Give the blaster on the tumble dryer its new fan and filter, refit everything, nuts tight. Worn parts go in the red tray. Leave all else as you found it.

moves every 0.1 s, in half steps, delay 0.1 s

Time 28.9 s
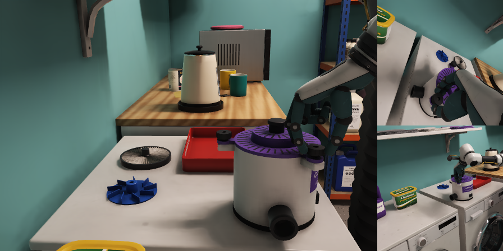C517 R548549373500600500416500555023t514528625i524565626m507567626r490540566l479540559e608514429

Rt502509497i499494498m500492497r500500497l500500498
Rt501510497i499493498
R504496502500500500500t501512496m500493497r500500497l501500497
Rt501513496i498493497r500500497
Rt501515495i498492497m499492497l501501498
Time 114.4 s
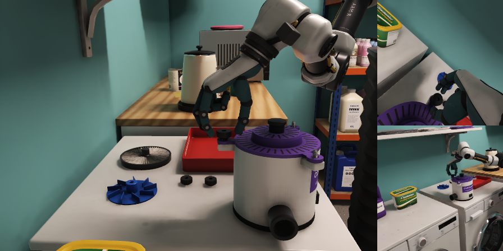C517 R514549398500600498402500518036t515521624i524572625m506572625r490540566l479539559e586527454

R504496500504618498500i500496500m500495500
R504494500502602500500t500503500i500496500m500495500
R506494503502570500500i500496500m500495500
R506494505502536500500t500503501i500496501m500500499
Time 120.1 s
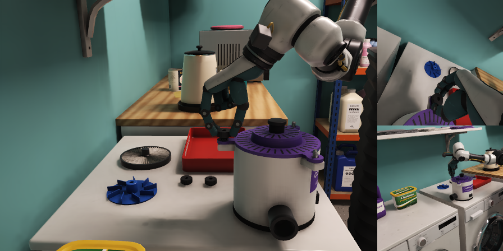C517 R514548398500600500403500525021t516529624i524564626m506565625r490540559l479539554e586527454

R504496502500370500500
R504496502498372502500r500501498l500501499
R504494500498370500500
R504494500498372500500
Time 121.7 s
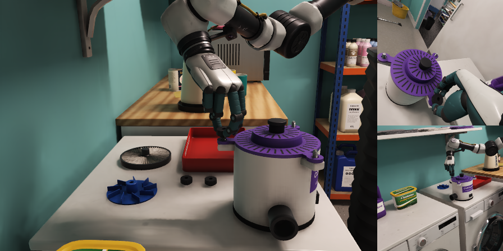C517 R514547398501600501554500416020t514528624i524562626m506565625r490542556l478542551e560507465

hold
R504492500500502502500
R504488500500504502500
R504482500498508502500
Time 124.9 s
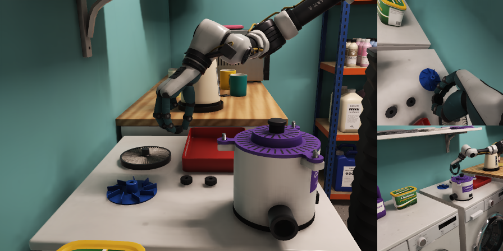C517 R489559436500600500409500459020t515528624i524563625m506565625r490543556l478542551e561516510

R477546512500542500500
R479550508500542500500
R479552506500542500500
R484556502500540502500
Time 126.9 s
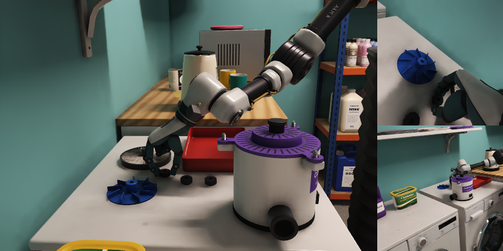C517 R481587438500600500401500512028t515525624i524566626m506569626r490543556l478541551e571527483

Rt500496500m500504500r500499503l500499503
Ri500501500r500498506l501499505
R502492500m500500499l500500503
R504486500r500499505l500500503
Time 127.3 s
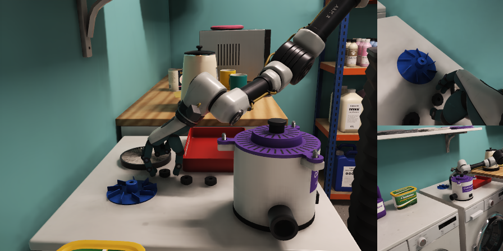C517 R481587438500600500401500512041t515519624i524574626m506575626r490541562l478540556e571527483

R504476502r500500502
R504470502r500500502
R504450498t500497500i500504500m500503500l501500501
R509424493
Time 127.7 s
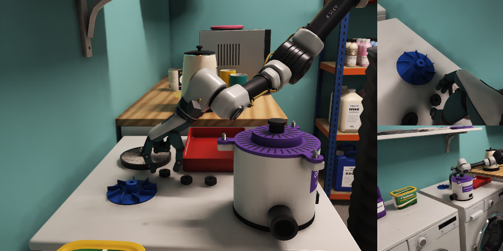C517 R481583438500600500401500512040t515519624i524574626m506575625r490540566l478540558e570527486

R518400480
R531394467l500499501
R545396452t500499500
R556406441
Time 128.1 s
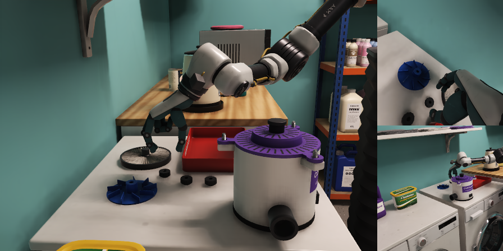C517 R485565434499600500401499512046t515516624i524578626m506578625r490540566l479539559e568525487

R565420432
R569428428502496498500
R571438429500486498500
R567448432500474500500
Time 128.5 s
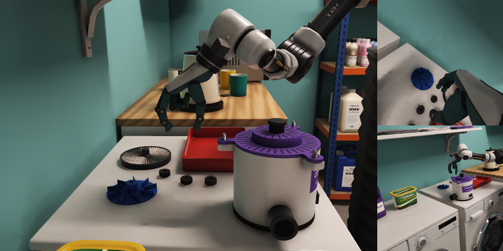C517 R497550421500600500401500511047t515516624i524578626m506578625r490540566l478539560e572527476

R560460442500466500500
R551468451500460500500
R544474460500458500500
R542478462500458500500
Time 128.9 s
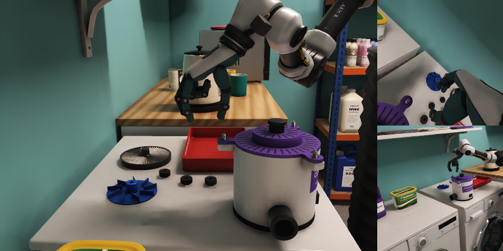C517 R507543410500600500401500488047t515516624i524578626m506578625r490540566l478539560e576529472

R542480464500458500500
R542478462500458500500
R540480464500458500500
R540480464498458500500
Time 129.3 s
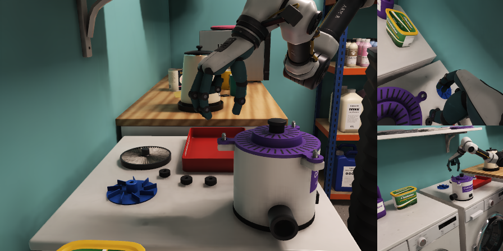C517 R515540403499600501408500461047t515516624i524578626m506578625r490540566l478539560e578529470

R542482464498458500500
R542482464500458500500
R542484464500458500500
R542484464500458498500
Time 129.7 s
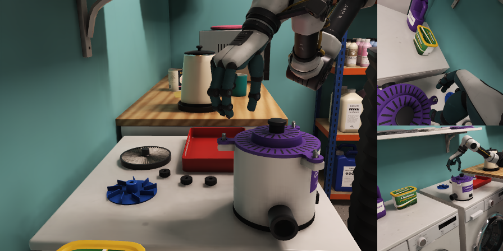C517 R522537395499600500422500437047t515516624i524578626m506578625r490540566l478539560e579529468

R542484464498458498500
R544484464500458500500
R544486464500458500500
R546486464500458500500
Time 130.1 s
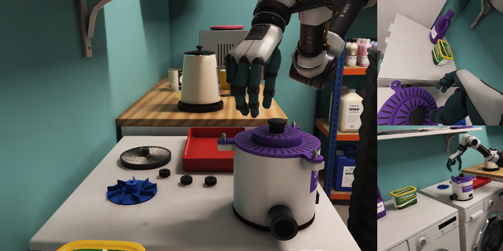C517 R530535388500600500443500418047t515516624i524578626m506578625r490540566l478539560e580529464

R546486460498460500500
R550486459500458500500
R561484450500462500500
R576482439500468500500
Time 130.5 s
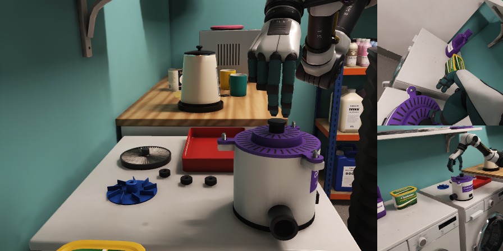C517 R538533380500600500468500405047t515516624i524578626m506578625r490540566l478539560e583527457

R589480428498478500500
R596480425
R596482427
R597486429500500500500
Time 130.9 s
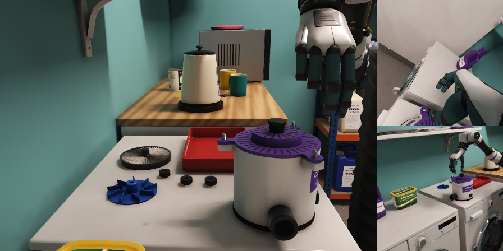C517 R555530366500600500480500402047t515516624i524578626m506578625r490540566l478539560e598525443

R595486433
R588488440
R573490453
R555494467
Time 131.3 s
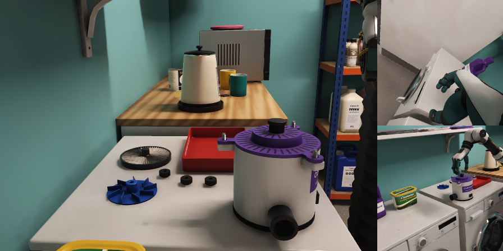C517 R572528354500600500480500402047t515516624i524578626m506578625r490540566l478539560e613521433

R534494481
R519496494
hold
hold
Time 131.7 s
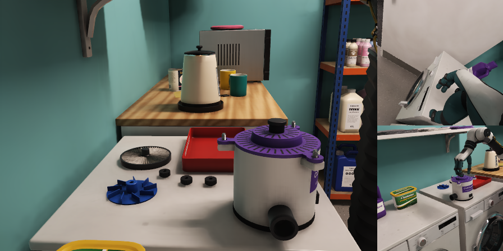C517 R578528350500600500480500402047t515516624i524578626m506578625r490540566l478539560e617520431

hold
B500500499
B500500491
B499501476
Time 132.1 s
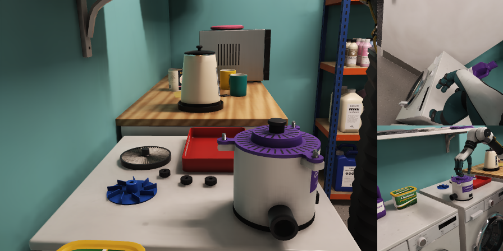C517 R577528351500600500480500402047t515516624i524578626m506578625r490540566l478539560e616520432

B498501458
R502496502 B497501444
B496501434
B496502430
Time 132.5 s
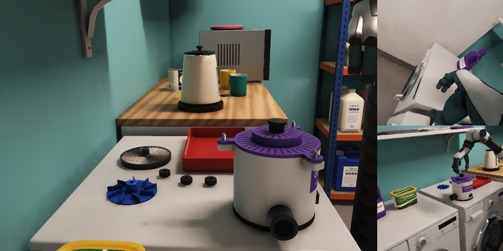C517 R560528366500600500466500406047t515516624i524578626m506578625r490540566l478539560e611520441

B496502429
B497501435
B498501446
B498501461
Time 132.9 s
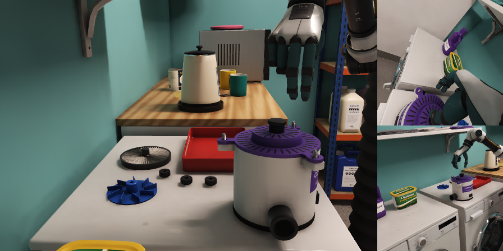C517 R542528390500600500449500414047t515516624i524578626m506578625r490540566l478539560e606520453

B499501478
hold
hold
hold
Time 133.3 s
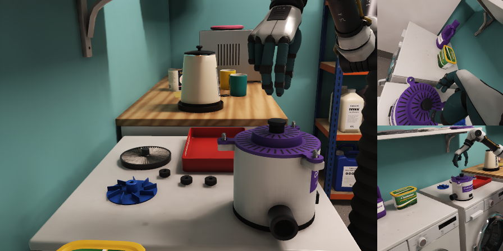C517 R539528395500600500445500416047t515516624i524578626m506578625r490540566l478539560e605520456

hold
hold
R502514504
R501534506
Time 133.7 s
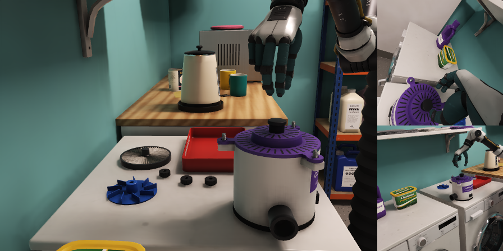C517 R539529395500600500445500416047t515516624i524578626m506578625r490540566l478539560e605520456

R499552506
R500556504
R502558502
R504552502
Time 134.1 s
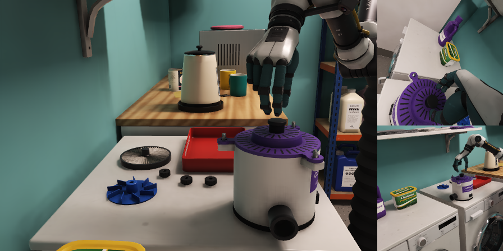C517 R538540396500600500445500416047t515516624i524578626m506578625r490540566l478539560e607524460

R504540500
R502528500
R502514500
R502504500
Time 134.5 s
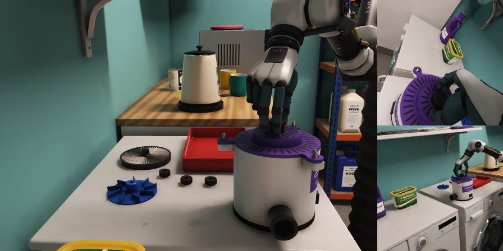C517 R538546396500600500445500416047t515516624i524578626m506578625r490540566l478539560e608526461

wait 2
R502496500t500505500i500494500m500495500
R502492500
Rt500505500i500494500m500495500
Rt500504500i500494500m500495500
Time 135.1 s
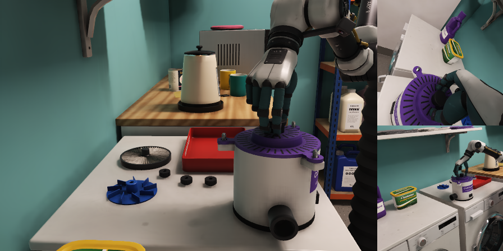C517 R538546396500600500445500416038t515520624i524573626m506573625r490540566l478539560e608526461

Rt500504500i500494500m500495500
Rt500504500i500494500m500495500
R504496500t500504500i500494500m500495500
Rt500505500i500498500m500495500
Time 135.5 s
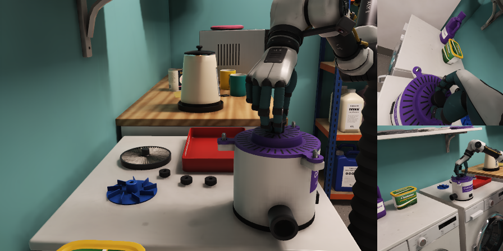C517 R538546396500600500445500416027t515524624i524566626m506567625r490540566l478539560e608526461

Rt500502500m500495500
Rt500503499i499496499m500499499
Rt500508498i499493498m500498498r500500498l501500498
Rt500510498i499492498m500497498r500500497
Ri499493498m500496499r500500497l501501497
Rr500500497
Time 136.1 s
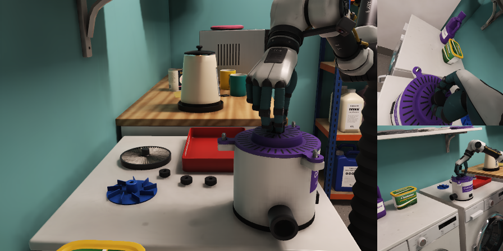C517 R538546396500600500445500416023t515526624i524564626m506565625r490540564l479539557e608526461

Rr500500497l501500498
R504490500t501509498r500500497l500500498
R504482500r500500497l500500498
R504470500m500496498r500500497l500500498
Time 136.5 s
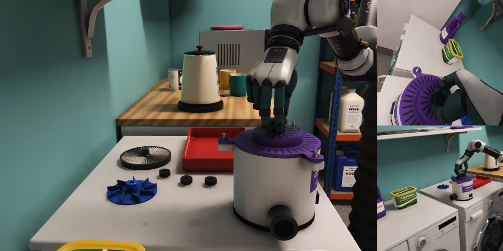C517 R538545396500600500445500416023t515526624i524564626m506565625r490540560l479540555e608526461

R504458500t501510497r500501497l500501498
R507454515t501511497i499493498m500495498l500501498
R512460537i499492498l500501498
R519470568t501511497r500501499
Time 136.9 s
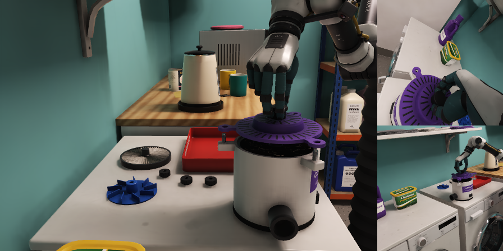C517 R539538399500600500445500416022t515527624i525564626m506565625r490541557l478541552e607525461

R529478595i498492498l500501499
R533484612r499501499
R536490620r499501499
R537498618500492498500
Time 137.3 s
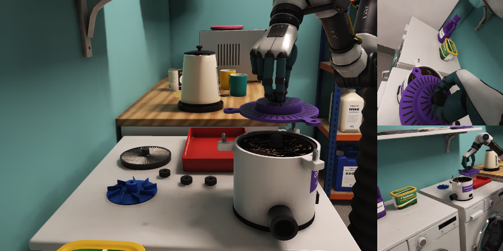C517 R544535418499600499445499416022t515527624i524563626m506564625r490542556l478542551e609534472

R537502612500482498500
R534506602502470500500
R530508583502462500500
R527512571502458498500
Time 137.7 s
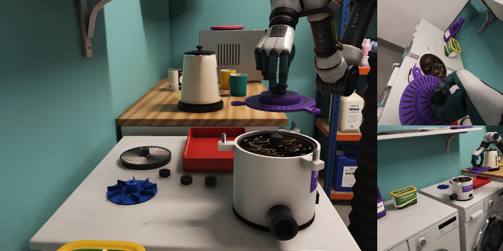C517 R550537438499600500460499409022t515527624i524563626m506564625r490542556l478542551e604541497

R526516563500456498500
R528526559500460498500
R531540555500466498500
R530556539500476498500
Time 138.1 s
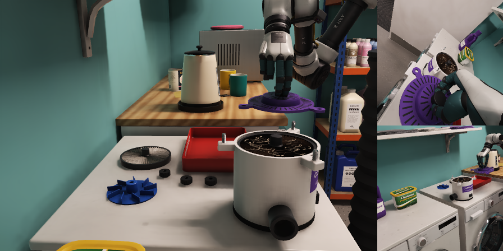C517 R555542450499600500485500401022t515527624i524563626m506564625r490542556l478542551e597537527

R526572517498486498500
R517588488
R510600461
R504602444500506500500
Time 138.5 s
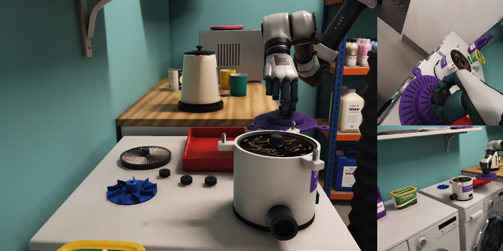C517 R559558450500600499491499400022t515527624i524563626m506564625r490542556l478542551e607541527

R502598442502516500500
R499586454502522502500
R501570472500522502500
R499552488500520502500
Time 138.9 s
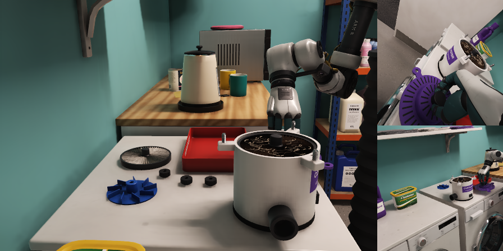C517 R558576441501600500480500402022t515527624i524563626m506564625r490542556l478542551e621547512

R500538498500514502500
R500524498500510502500
R502512498
hold
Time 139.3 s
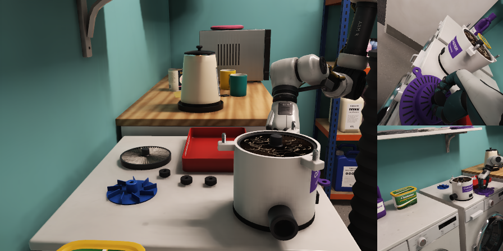C517 R558582440500600500472500404022t515527624i524563626m506564625r490542556l478542551e624548511

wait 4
R500498498
hold
hold
R500498498
hold
hold
Rt500506499i500496499m500498499
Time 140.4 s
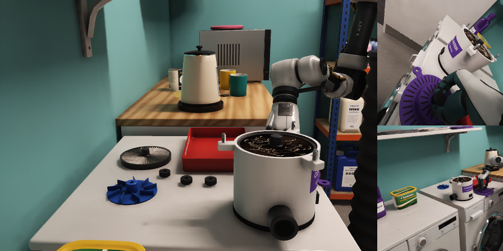C517 R558582440500600499472499404023t515526624i524563626m506564624r490542556l478542551e624548511

Rt501500500i500499500m500499500
Rt500498500i500502500m500502500
Rt500496500i499505500m500504500
Rt500490500i500515499m500512500r500499502l500499501
Rt500490500m500512500r501497503l500500503
Rt500495500i500508500m500508501r500499506l500499504
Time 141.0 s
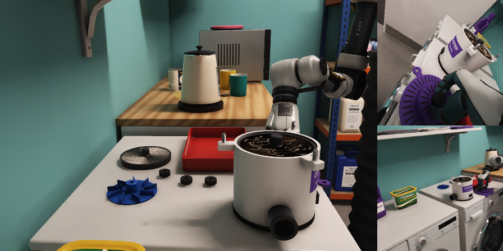C517 R558582440500600500472500404039t515519624i524573625m506573625r490541557l478541552e624548511

Rr500500504l501497504
R502494498r500499503l501498505
R502486500r500500502
R502472500r500500502
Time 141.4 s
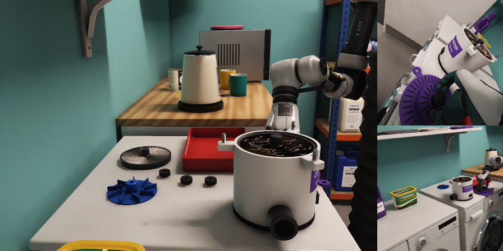C517 R558582440500600500472500404047t515516624i524578626m506578626r490540563l478539557e624548511

R502458500r500500502l500500502
R500438496t500505501i500495500m500495500r500500503
R499416494
R497398486t500501500i500499500m500499500
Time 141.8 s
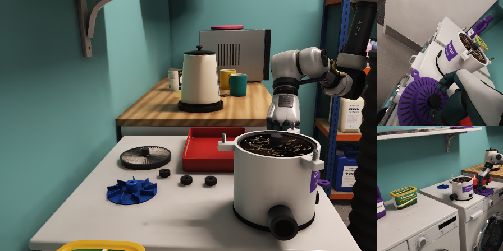C517 R558573440500600500472500404042t515518625i524575626m506575626r490540566l478539560e622547510

R494390477t500505499i500497499m500497499r500501499l501500499
R488392463t500502500i500498500m500499500r500501500l501500500
R481400448t500501500
R474414433
